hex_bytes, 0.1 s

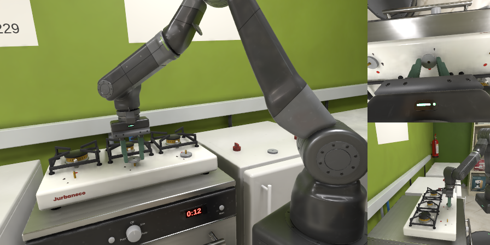R -175 264 708, 0 100 1, -93 0 -36, 39. Base. Camera 1215, -1 23 97, 100 7 0

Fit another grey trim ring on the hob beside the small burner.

80280183F800800800BBF800800800
